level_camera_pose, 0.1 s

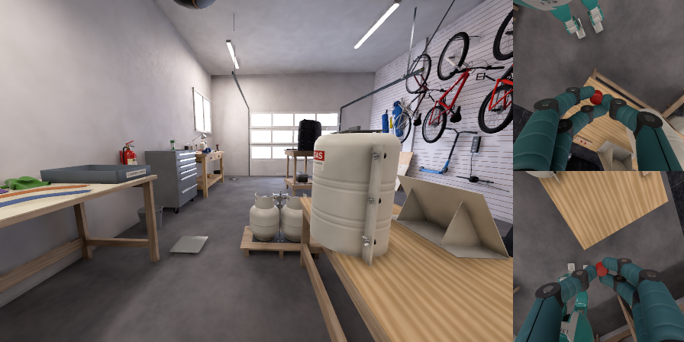R 412 -148 184, 10 99 3, 87 -7 -49, 3, tips 0 -9 144, 12 13 146, -12 8 146. L 149 -136 131, 2 100 0, -47 1 88, 0, tips 0 11 145, 12 -13 146, -12 6 142. Base. Head 34 9. Camera 1068, 0 15 99, 100 0 0
R603463296510599503587493451003t500500500i500500500m500500500 L537466283502600500453501588000t500500500i500500500m500500500 B500500500 E500500

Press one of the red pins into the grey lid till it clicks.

R603463296510599503587493451000t500525485i500472485m500484492 Lt500483492i500524487m500505497 B507503499
